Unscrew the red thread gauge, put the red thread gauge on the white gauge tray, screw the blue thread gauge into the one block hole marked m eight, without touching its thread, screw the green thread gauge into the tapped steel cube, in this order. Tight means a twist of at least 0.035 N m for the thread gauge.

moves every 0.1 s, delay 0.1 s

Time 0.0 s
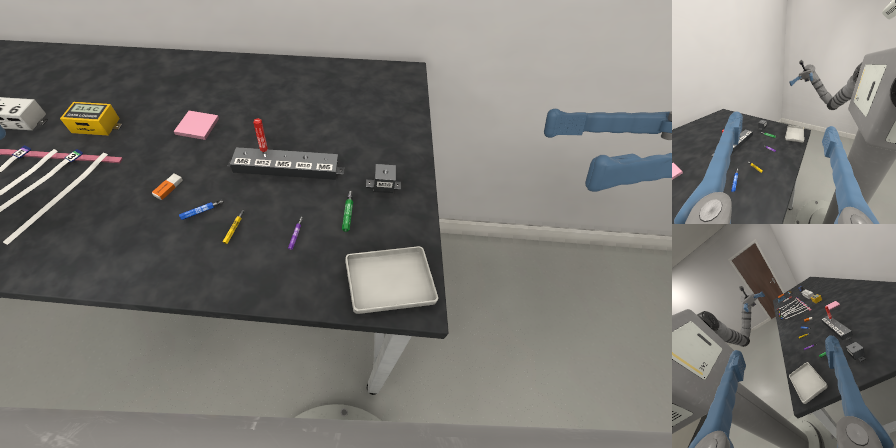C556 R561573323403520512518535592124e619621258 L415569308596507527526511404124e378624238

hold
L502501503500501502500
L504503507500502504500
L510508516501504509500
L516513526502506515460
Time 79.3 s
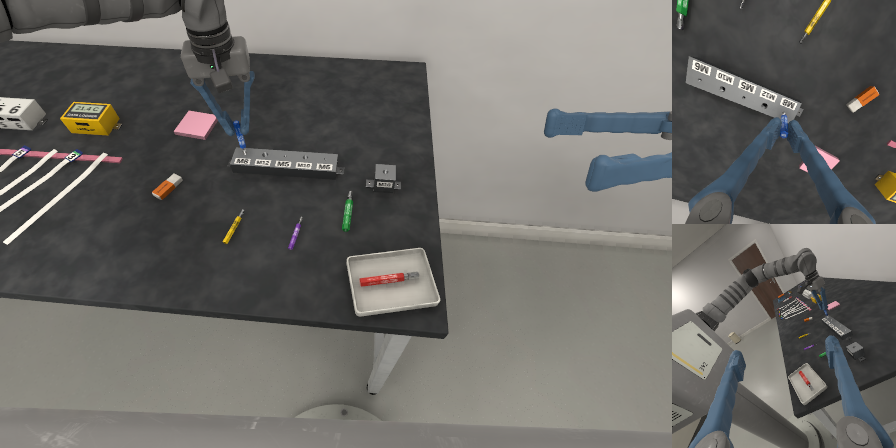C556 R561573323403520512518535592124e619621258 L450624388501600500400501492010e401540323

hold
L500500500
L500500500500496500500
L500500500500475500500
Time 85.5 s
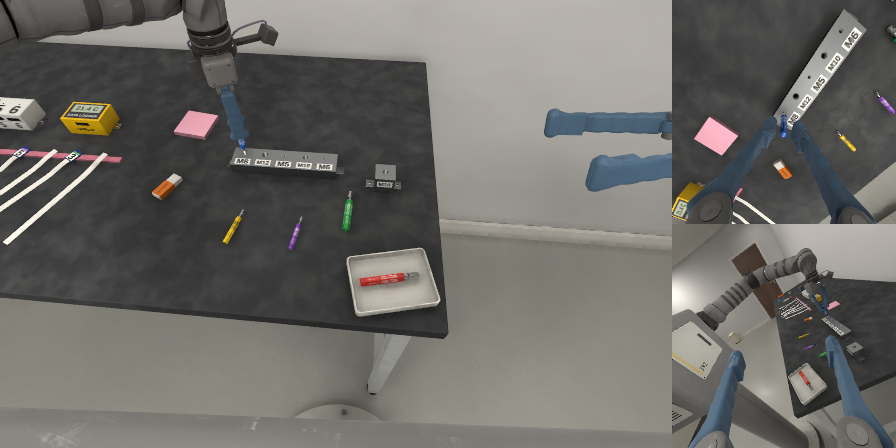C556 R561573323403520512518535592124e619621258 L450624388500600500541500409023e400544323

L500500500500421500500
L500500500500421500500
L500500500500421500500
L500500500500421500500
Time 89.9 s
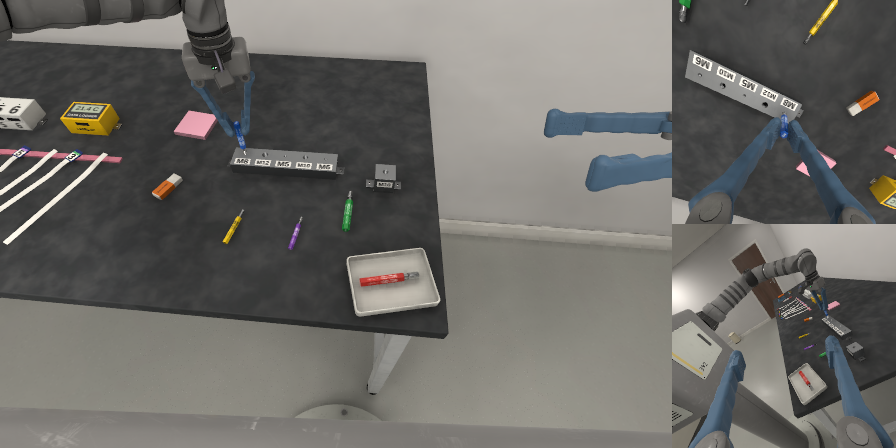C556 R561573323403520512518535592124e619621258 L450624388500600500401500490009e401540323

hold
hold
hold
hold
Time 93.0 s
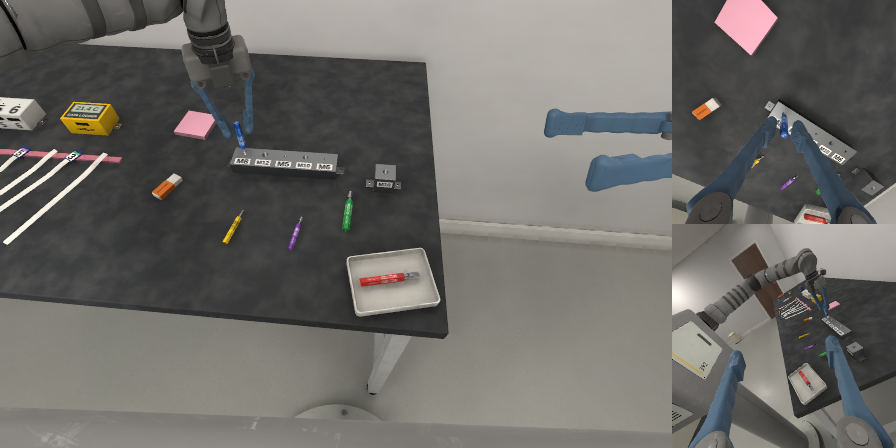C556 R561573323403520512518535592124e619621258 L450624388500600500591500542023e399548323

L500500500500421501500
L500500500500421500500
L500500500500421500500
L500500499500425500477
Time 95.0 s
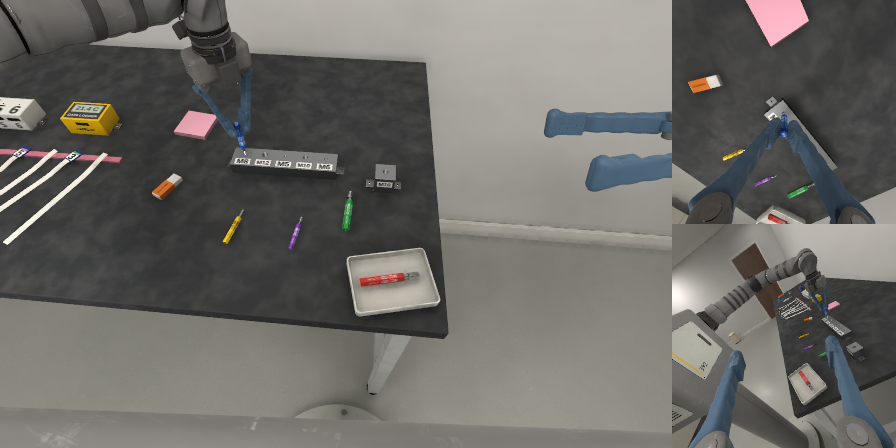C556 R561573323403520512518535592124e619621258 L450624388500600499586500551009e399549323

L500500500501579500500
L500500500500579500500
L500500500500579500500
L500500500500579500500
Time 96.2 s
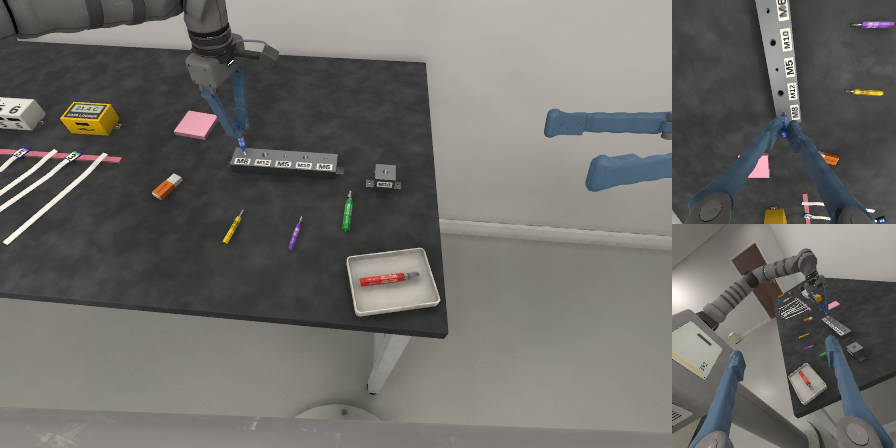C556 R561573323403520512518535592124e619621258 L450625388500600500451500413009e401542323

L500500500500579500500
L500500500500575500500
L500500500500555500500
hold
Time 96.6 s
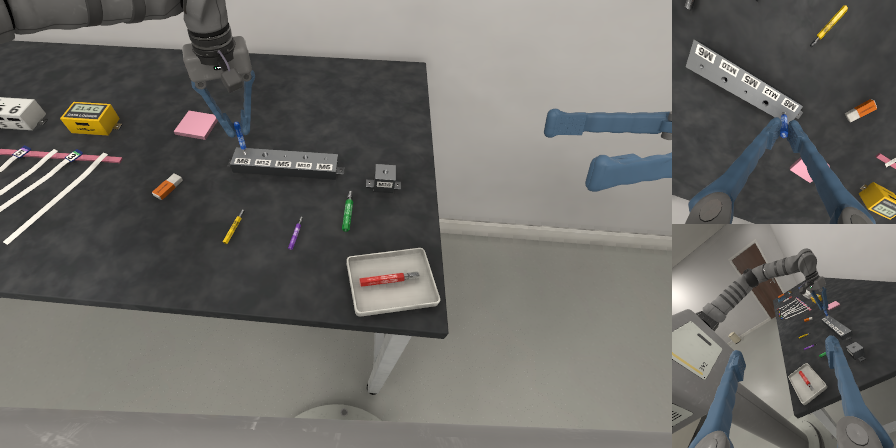C556 R561573323403520512518535592124e619621258 L450625388500600500402500481009e402540323

hold
hold
hold
hold
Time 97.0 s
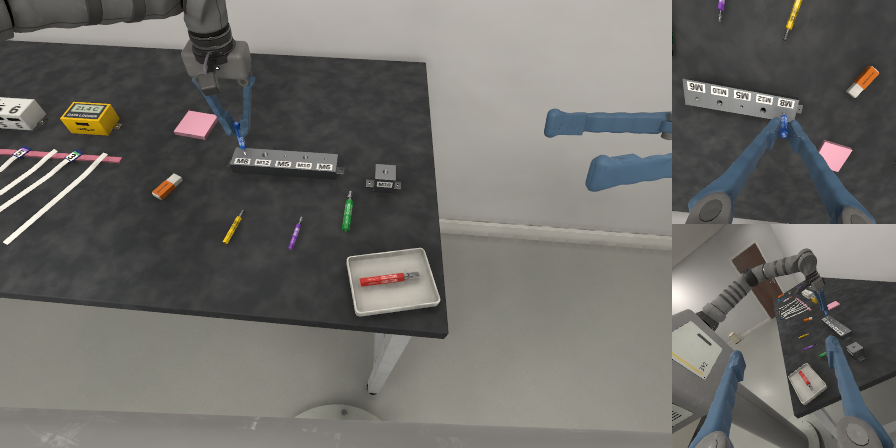C556 R561573323403520512518535592124e619621258 L450625388500600500400500508009e402540323

L500500500500500500514
hold
hold
hold
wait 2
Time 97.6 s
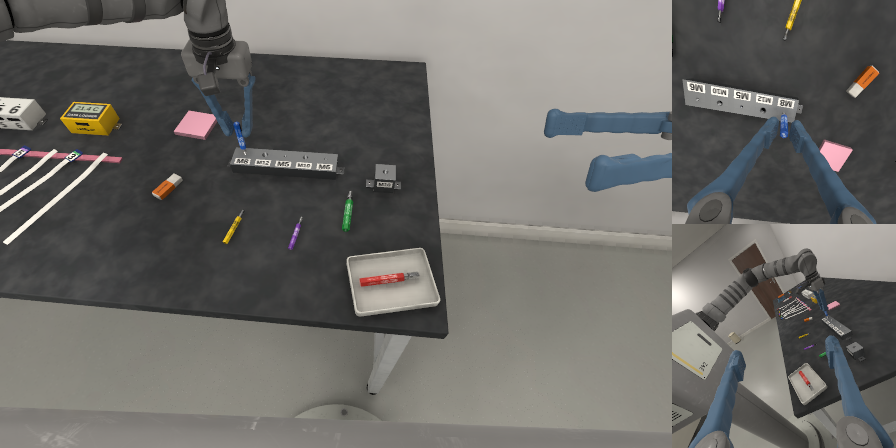C556 R561573323403520512518535592124e619621258 L450625388500600500400500508023e402540323

L500500500500496500500
L500500500500476500500
L500500500500453500500
L499500500500434500500
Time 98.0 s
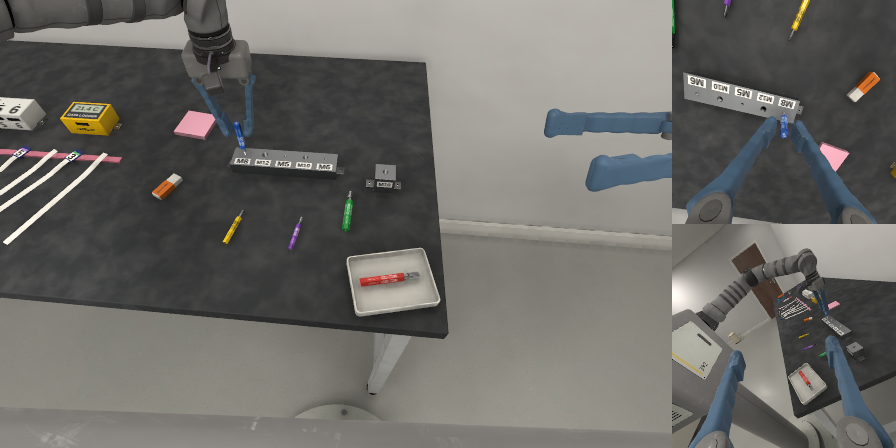C556 R561573323403520512518535592124e619621258 L450625388500600500400500495023e402540323

L499500500500426500500
L500500501500423500500
L500500500500422500500
L500501500500421500500
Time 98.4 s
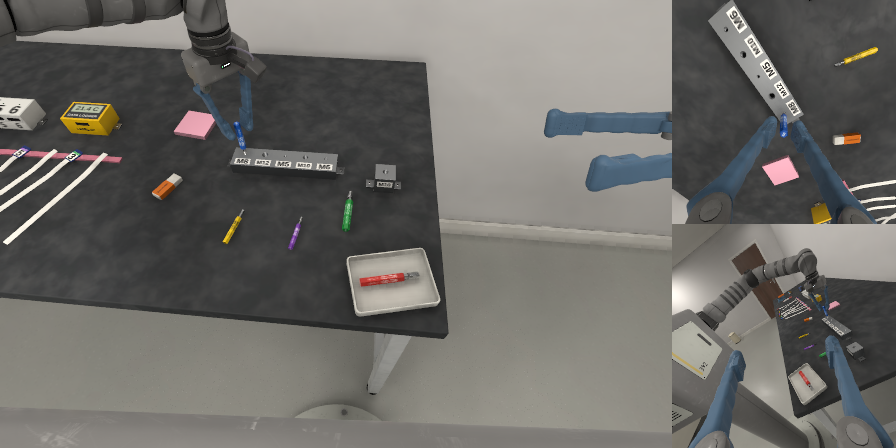C556 R561573323403520512518535592124e619621258 L450625388500600500434500425023e401541323

L500500500501421500500
L500500500501421500500
L500500500501421500500
L500500500500421500500
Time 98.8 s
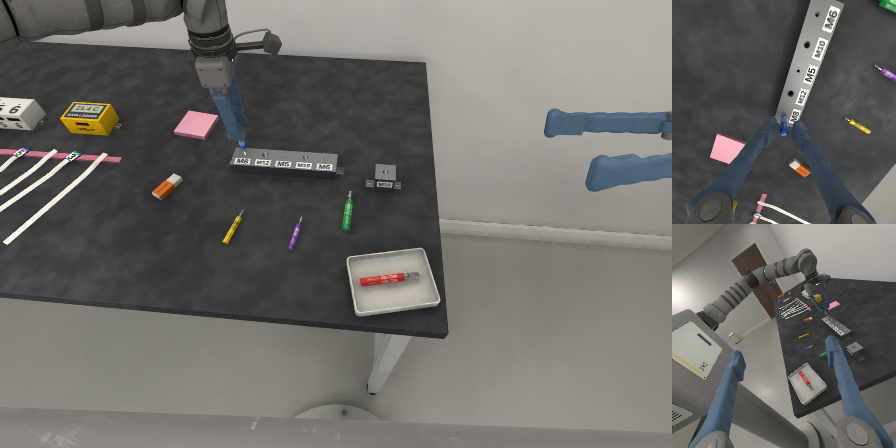C556 R561573323403520512518535592124e619621258 L450625388500600500515500401023e401543323

L500501500500421500500
L500500500500421500500
L500500500500421500500
L500500500500421500500
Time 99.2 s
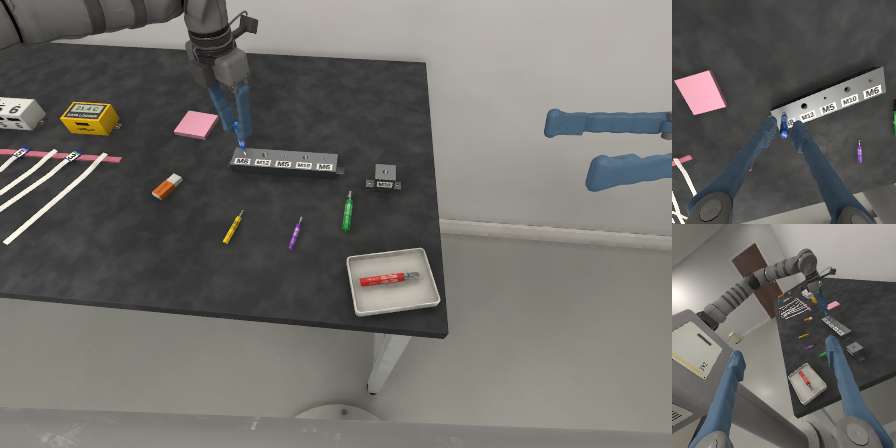C556 R561573323403520512518535592124e619621258 L450625388500600500585500448023e400545323

L500500500500421500500
L500500500500421500500
L500500500500421500500
L500500500500421500500
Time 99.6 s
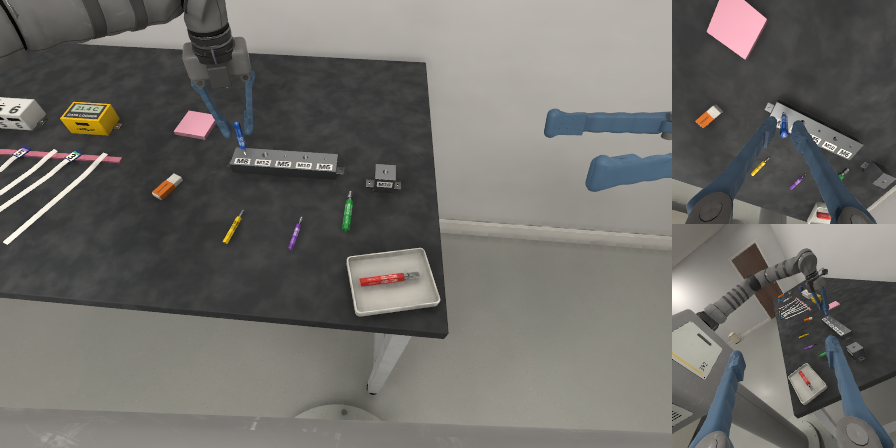C556 R561573323403520512518535592124e619621258 L450625388500600500595500532023e400548323

L500500500500421500500
L500500500500421500500
L500501500500421500500
L500501500500421500500
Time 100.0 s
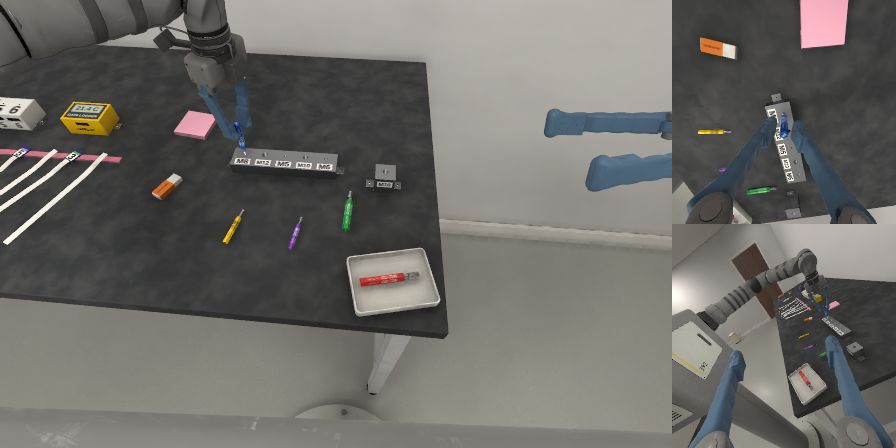C556 R561573323403520512518535592124e619621258 L450625388500600500536500593023e399551323

L501500500500425500477
L500500499500445500500
L500500500500468500500
L500500500
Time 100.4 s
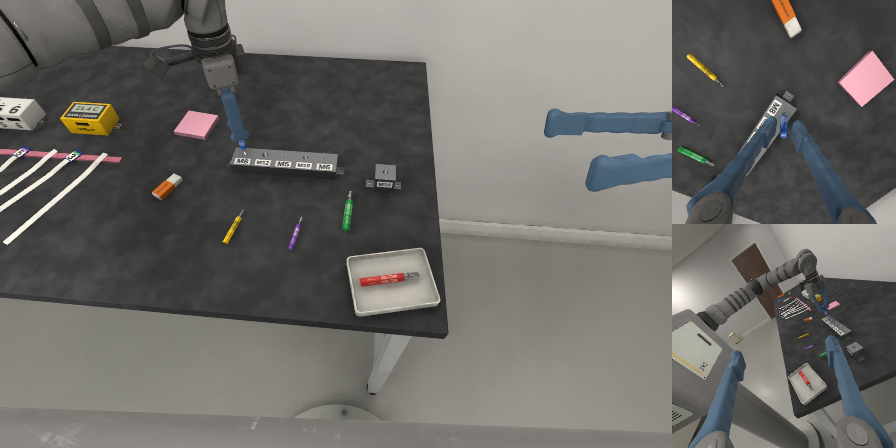C556 R561573323403520512518535592124e619621258 L450625388500600500463500593021e398554323

hold
hold
L500500500500504500500
L500500500500525500500
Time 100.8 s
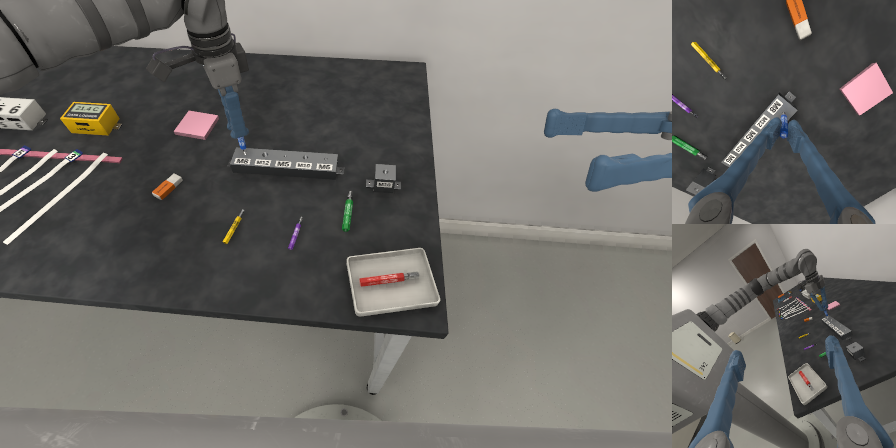C556 R561573323403520512518535592124e619621258 L450625388500600500457500590009e398555323

L500500500500548500500
L500500500500566500500
L500500500500574501500
L500500500500577501500
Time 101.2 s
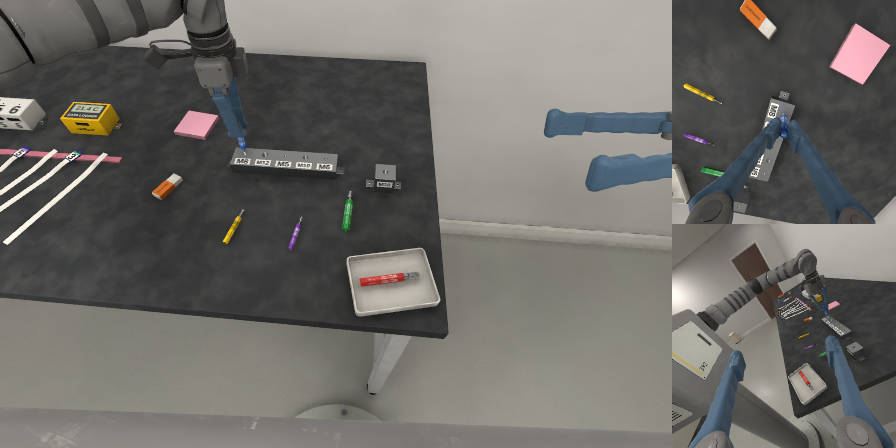C556 R561573323403520512518535592124e619621258 L450625388501600500506500600009e398553323

L500500500500579501500
L500500500500579500500
L500500500500579500500
L500500500500579500500
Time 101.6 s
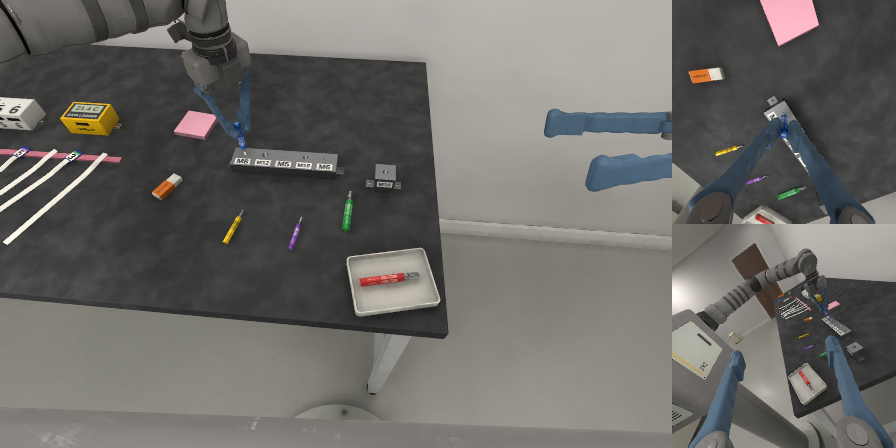C556 R561573323403520512518535592124e619621258 L450625388500600500580500560009e399550323

L500500500500579500500
L500500500500579500500
L500500500500579500500
L500500500500579500500
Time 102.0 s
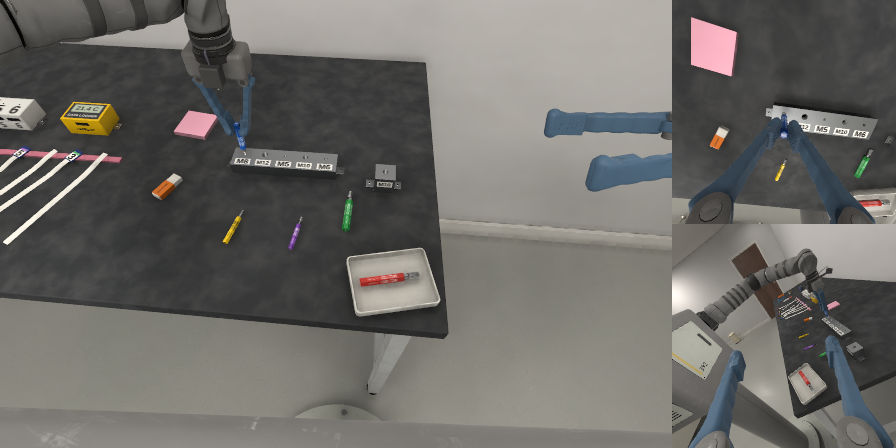C556 R561573323403520512518535592124e619621258 L450625388500600500597500477009e400547323

L500500500500579500500
L500500500500579500500
L499500500500579500500
L499500500500579500500
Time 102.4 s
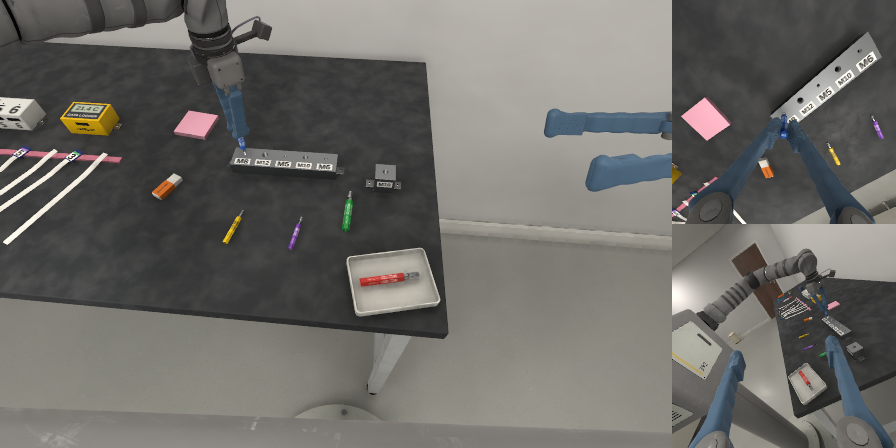C556 R561573323403520512518535592124e619621258 L450625388500600500545500411009e400544323

L499500500500579500500
L499500500500579500500
L500500500500579500500
L500500500500579500500
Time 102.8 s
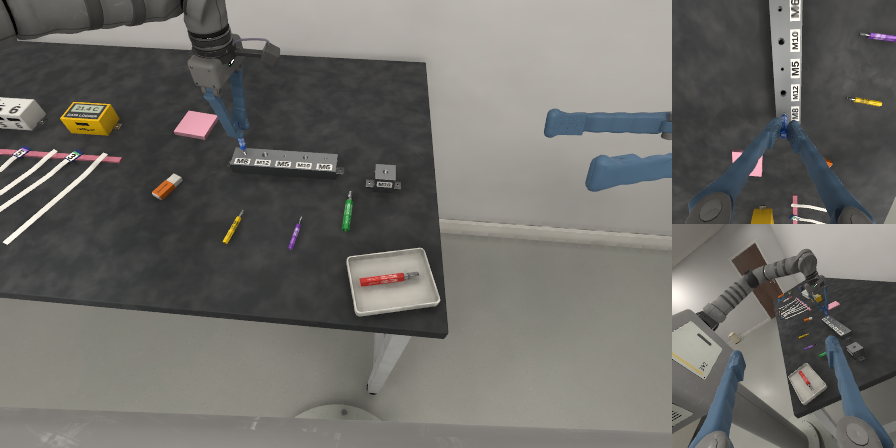C556 R561573323403520512518535592124e619621258 L450625388500600500461500408009e401542323

L500500500500579500500
L499500500500579500500
L499500500500575500500
L500500500500555500500
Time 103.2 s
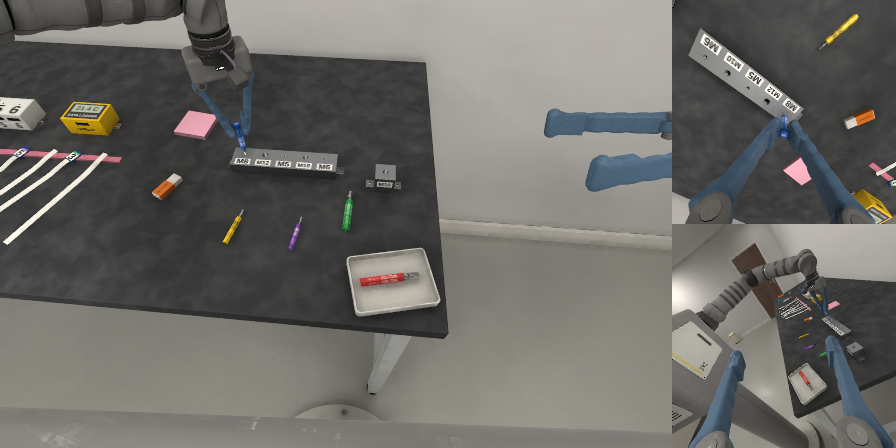C556 R561573323403520512518535592124e619621258 L450625388500600500404500471009e401541323

hold
L500500500500513500500
hold
hold
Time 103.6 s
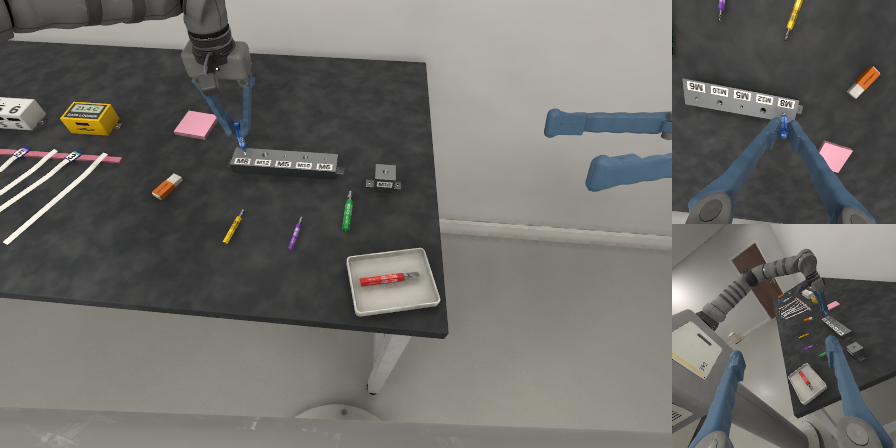C556 R561573323403520512518535592124e619621258 L450625388500600500400500507009e402540323

hold
L500500500500500500514
hold
hold
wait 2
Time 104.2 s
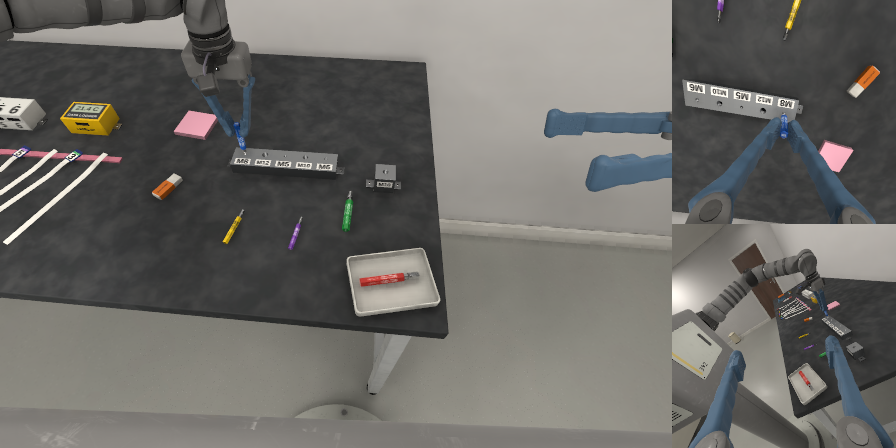C556 R561573323403520512518535592124e619621258 L450625388500600500400500508013e402540323

hold
L500500500500496500500
L500500500500476500500
L500500500500452500500
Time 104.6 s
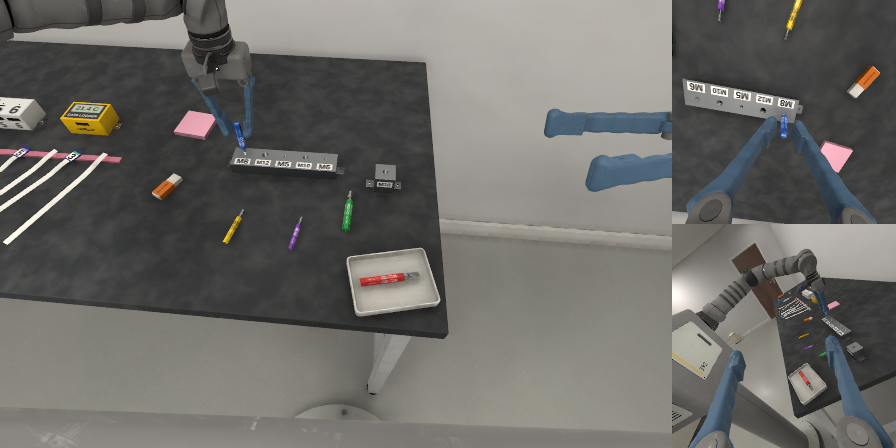C556 R561573323403520512518535592124e619621258 L450625388500600500400500506023e402540323

L500500500500434500500
L500500500500426500500
L500500500500423500500
L500500500500421500500
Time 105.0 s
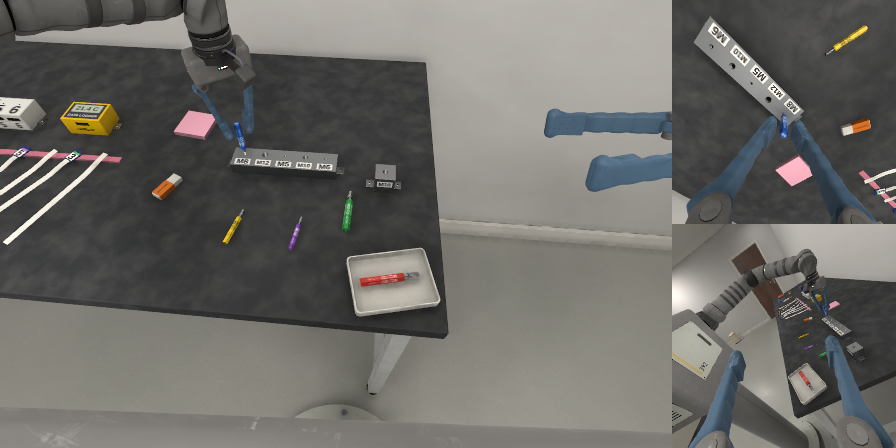C556 R561573323403520512518535592124e619621258 L450625388500600500419500441023e401541323

L500500500500421500500
L500500500500421500500
L500500500500421500500
L500500500500421500500
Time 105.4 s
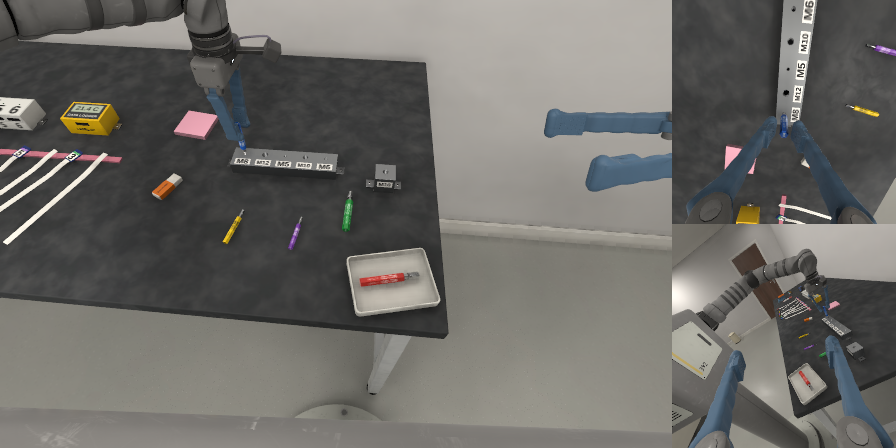C556 R561573323403520512518535592124e619621258 L450625388500600500493500400023e401543323

L500500500500421500500
L500500500500421500500
L500501500500421500500
L500500500500421500500
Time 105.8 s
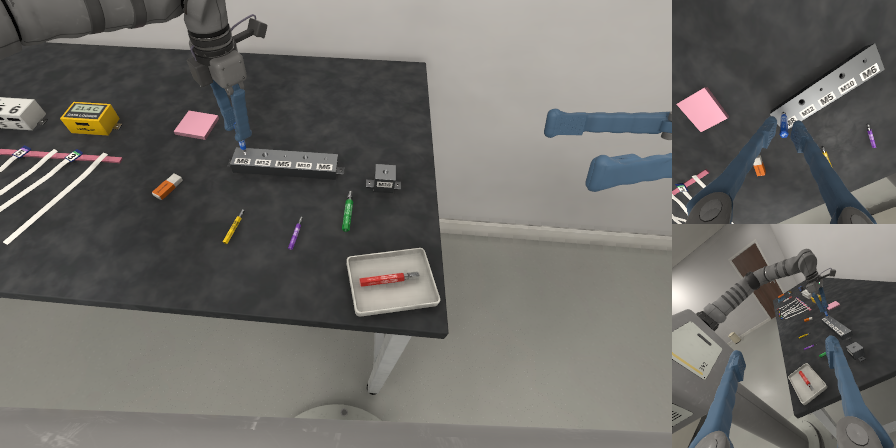C556 R561573323403520512518535592124e619621258 L450625388500600500572500431023e400545323

L500500500500421500500
L500500500500421500500
L500500500500421501500
L500500500500421501500
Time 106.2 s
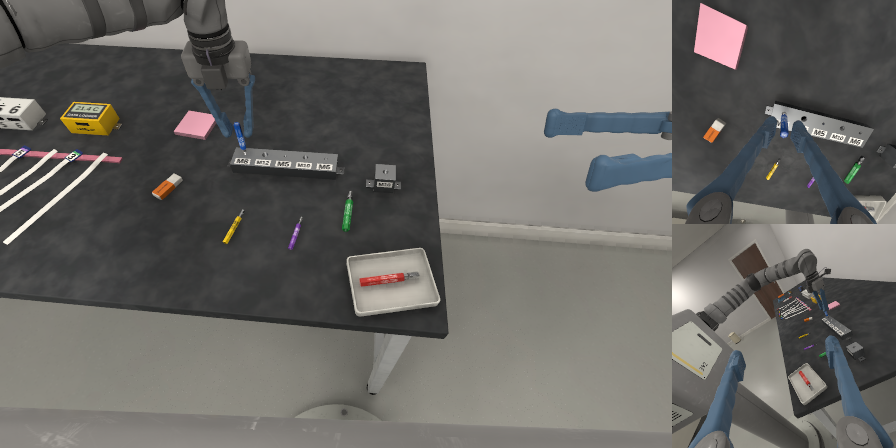C556 R561573323403520512518535592124e619621258 L450625388500600500599500511023e400547323

L500500500500421500500
L500500500500421500500
L500500500500421500500
L500500500500421500500
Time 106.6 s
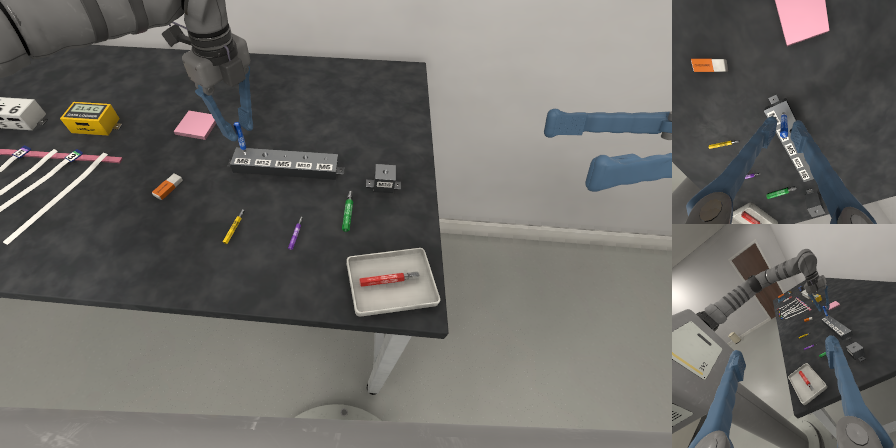C556 R561573323403520512518535592124e619621258 L450625388500600500555500583023e399550323

L500501500500421500500
L500500500500425500477
L500500500500445500500
L500500500
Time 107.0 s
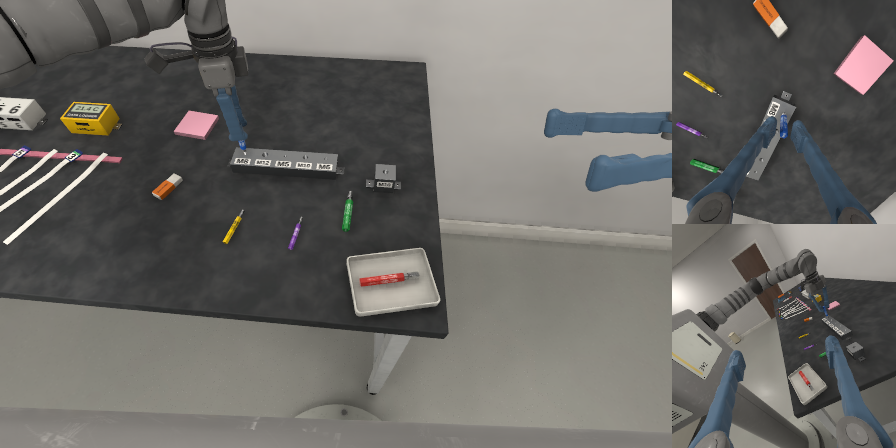C556 R561573323403520512518535592124e619621258 L450625388500600500474500597023e399553323

L500500500500487500500
hold
hold
L500500500500504500500
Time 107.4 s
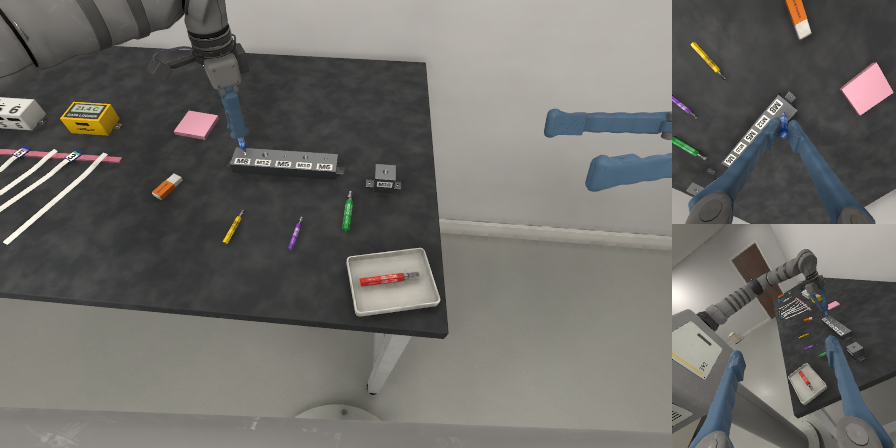C556 R561573323403520512518535592124e619621258 L450625388500600500457500590009e398554323

L500500500500524500500
L500500500500548500500
L500500500500566500500
L500500500500574500500
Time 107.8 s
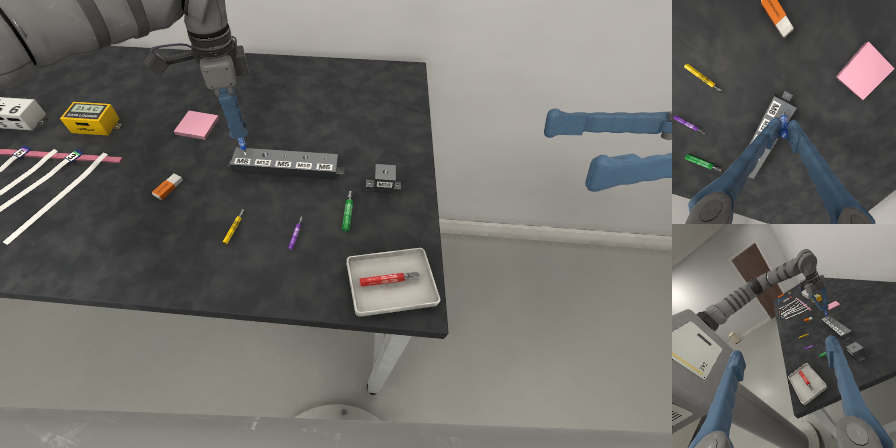C556 R561573323403520512518535592124e619621258 L450625388500600500486500599009e398553323

L500500500500577500500
L500500500500579500500
L500500500500579501500
L500500500500579500500
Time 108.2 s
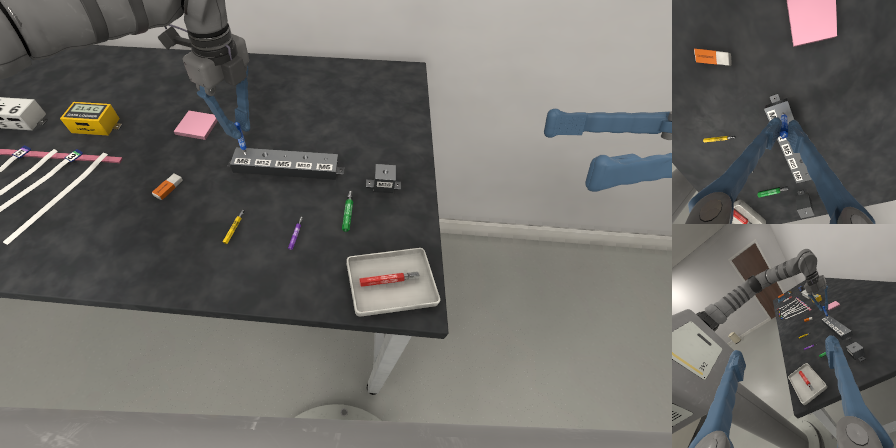C556 R561573323403520512518535592124e619621258 L450625388500600500565500576009e399550323

L500500500500579500500
L500500500500579500500
L500500500500579500500
L500500500500579500500
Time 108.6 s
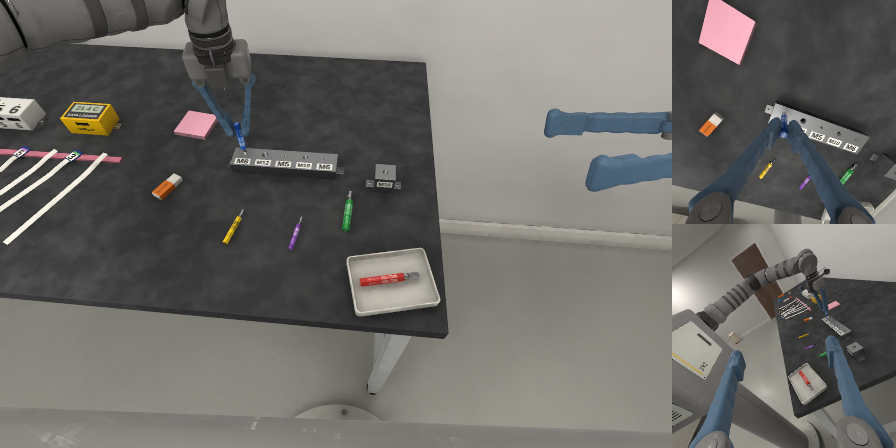C556 R561573323403520512518535592124e619621258 L450625388500600500600500499009e400547323

L500500500500579500500
L500500500500579500500
L500500500500579500500
L500500500500579500500
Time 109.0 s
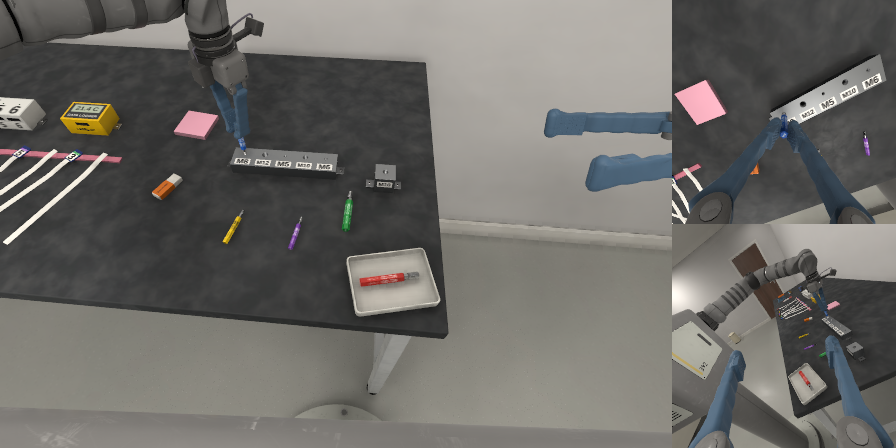C556 R561573323403520512518535592124e619621258 L450625388500600500564500423009e400545323

L499500500500579500500
L499500500500579500500
L499500500500579500500
L500500500500579500500
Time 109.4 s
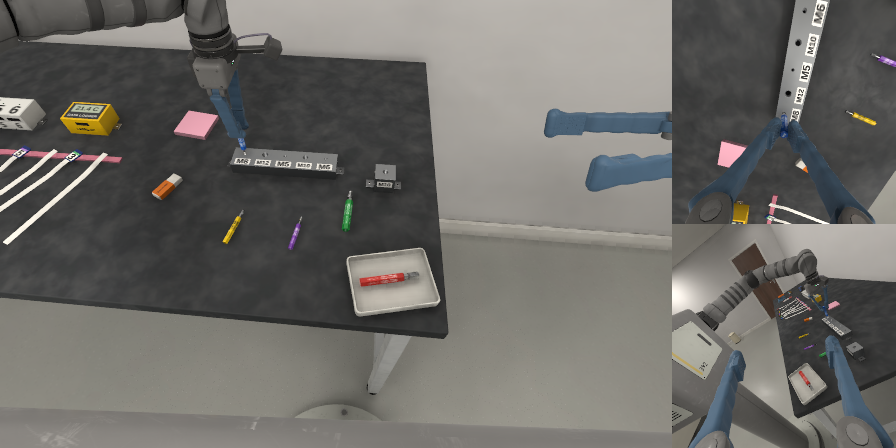C556 R561573323403520512518535592124e619621258 L450625388500600500482500402009e401543323

L500500500500579500500
L500500500500579500500
L500500500500579500500
L500500500500575500500
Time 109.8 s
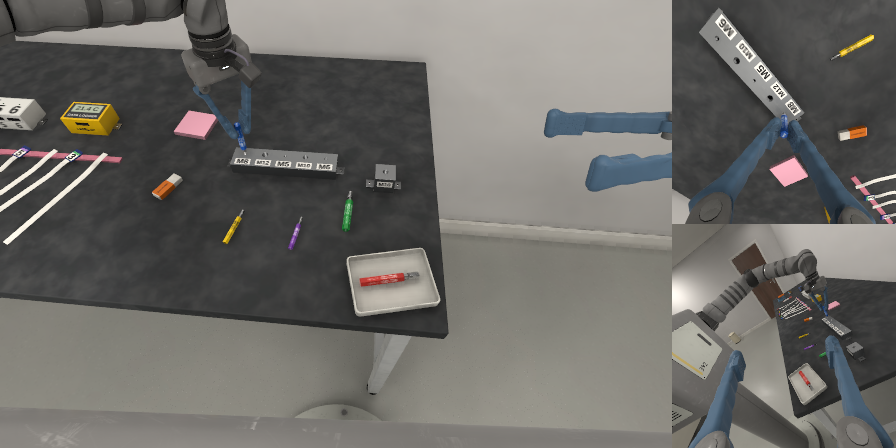C556 R561573323403520512518535592124e619621258 L450625388500600500413500451009e401541323

L500500500500555500500
hold
L500500500500513500500
hold
